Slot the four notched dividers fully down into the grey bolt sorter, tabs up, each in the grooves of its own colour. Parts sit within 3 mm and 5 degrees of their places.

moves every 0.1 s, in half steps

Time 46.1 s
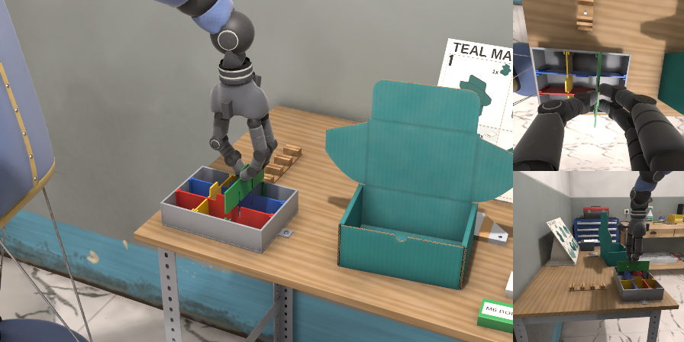C531 R489705595506600497590494456000t500489675i515509677m485508677e403563539

R498498502498498498500
R500500502495496497500
hold
R499502504
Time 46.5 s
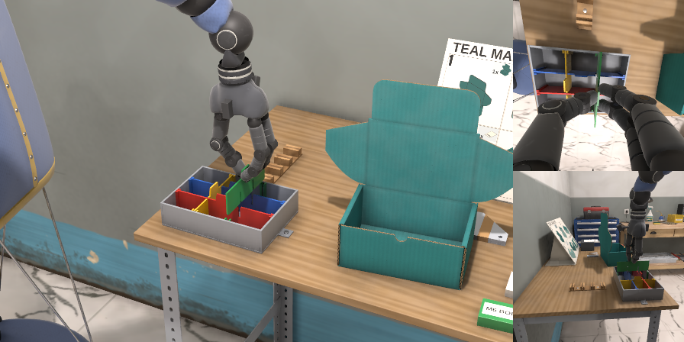C531 R489705595507600495590492458000t500489675i515509677m485508677e403562540

R498504502
R498506502
R498506502502500500500
R498506502
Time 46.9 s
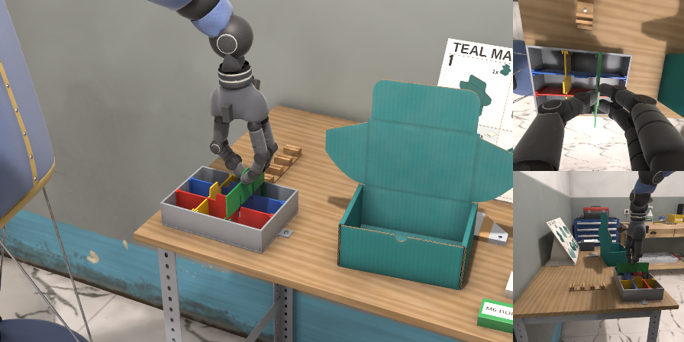C531 R489707595507600496590492458000t500489675i515509677m485508677e404563540

R498504500502500498500
R498504500502500498500
R496502499
R496502499
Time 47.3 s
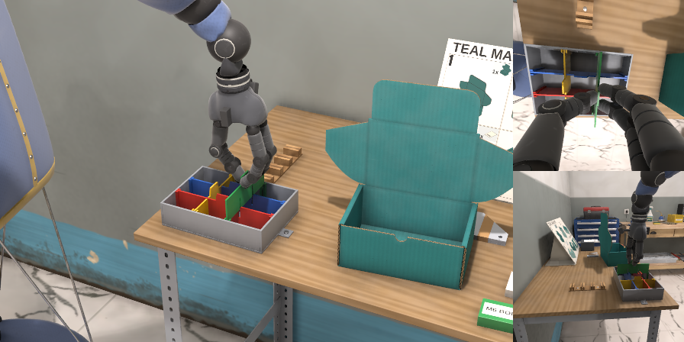C531 R489708594508600497590492458000t500489675i515509677m485508677e404564538

R498504500
R501508504496500503500
R501512504
R499514506
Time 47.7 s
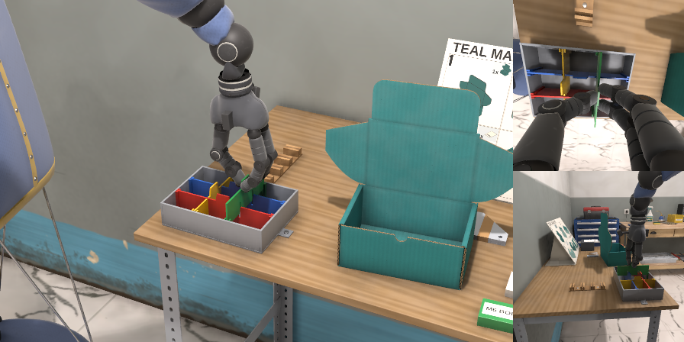C531 R489711594507600496590492458000t500489675i515509677m485508677e406564539

R498516502
R498518502
R498518502
R498516502
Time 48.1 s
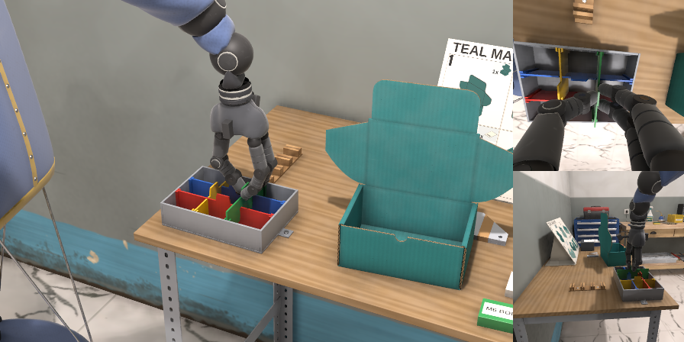C531 R489715594507600496590492458000t500489675i515509677m485508677e408566539

R498516502
R498514502
R498512502e509506506
R498508502e507504507
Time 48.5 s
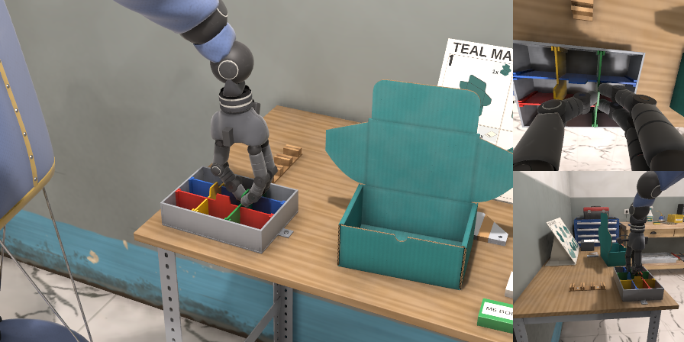C531 R489719594507600496590492458000t500489675i515509677m485508677e410568540

R499502504e508506500
R498502502
hold
hold
Rt500513494i500491496m500490496
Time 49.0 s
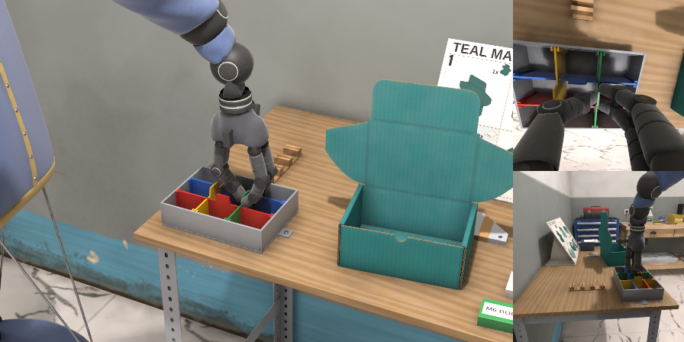C531 R489719594507600496590492458000t500488676i515509677m485509678e411568540

Rt500504498i500497499m500496499
Rt500499500i500501500m500501500
Rt500498500i500502500m500502500
Rt500497500i500503500m500503500
Rt500496500i500504500m500504500
Rt500487500i500513500m500514500
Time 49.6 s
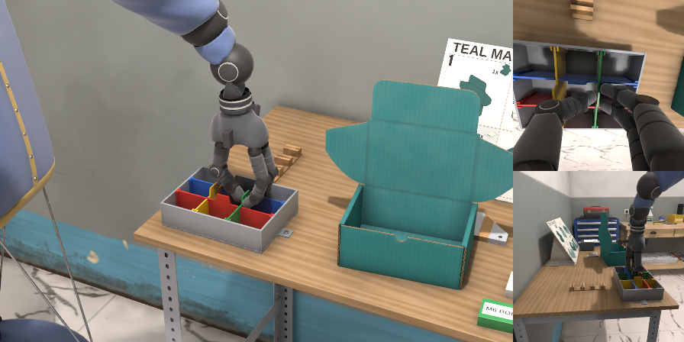C531 R489719594507600496590492458006t500484676i515513677m485512678e411568540

Rt500480501i500521501m500521500
Rt500481501i500520501m500521500
hold
Ri500506500
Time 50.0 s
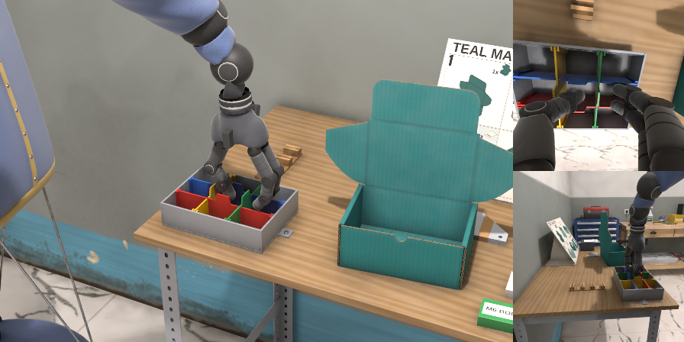C531 R489719594507600496590492458048t500464677i515534678m485534678e411568540

hold
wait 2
R498496502
hold
R498494502
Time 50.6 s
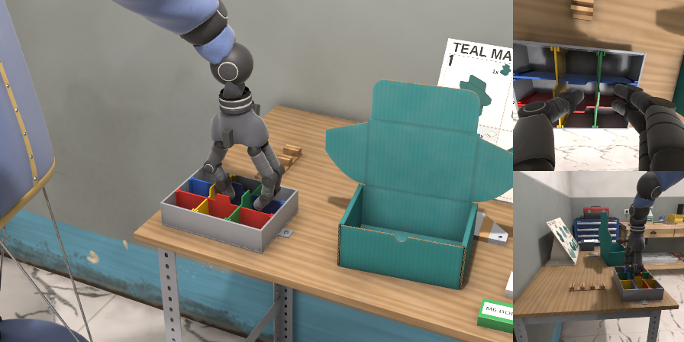C531 R489719594507600496590492458050t500463677i515535678m485535678e411568540

R498482502
R500466502
R500440502
R498418502
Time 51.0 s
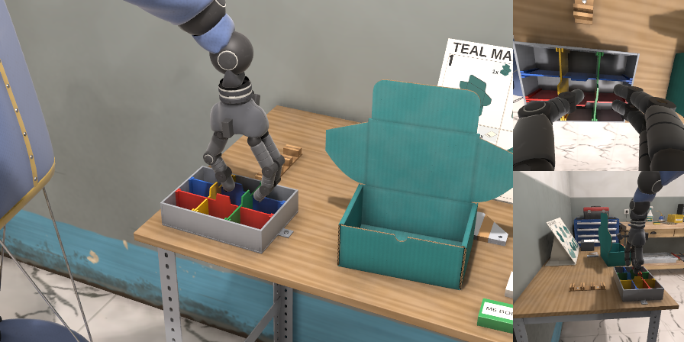C531 R489712594507600496590492458050t500463677i515535678m485535678e407565539

R498408502
R500412502e455468511
R500434502
R501458504
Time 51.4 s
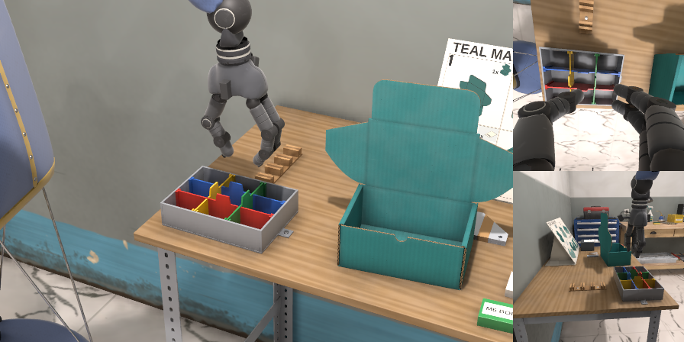C531 R489694594507600496590492458050t500463677i515535678m485535678e396558541

R500482502
R498494502
hold
hold
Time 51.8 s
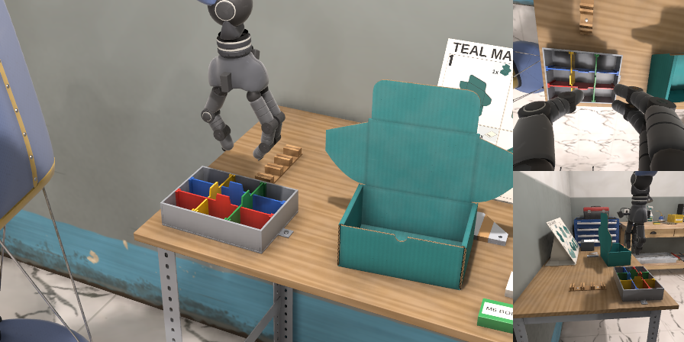C531 R489692594507600496590492458050t500463677i515535678m485535678e395557541

R498498502
hold
hold
hold
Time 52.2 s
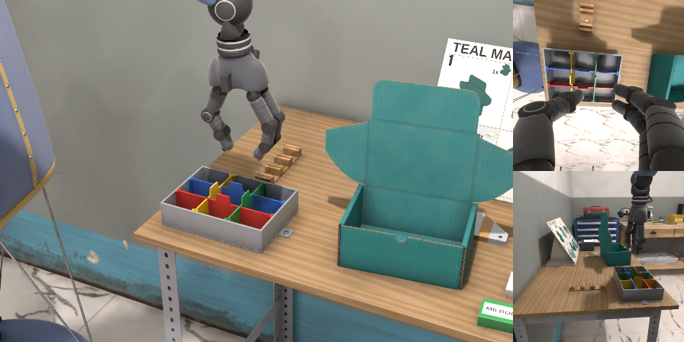C531 R489692594507600496590492458050t500463677i515535678m485535678e395557541

hold
hold
hold
hold
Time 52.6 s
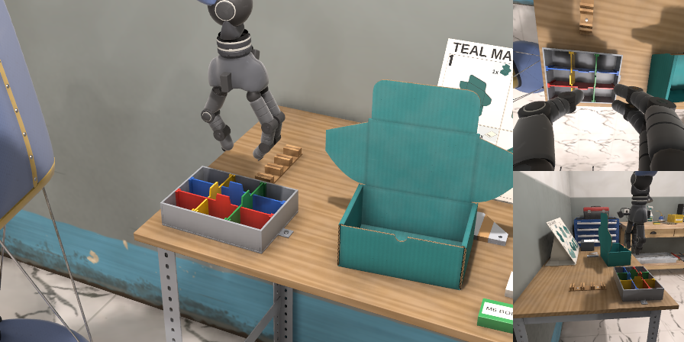C531 R489692594507600496590492458050t500463677i515535678m485535678e395557541

done
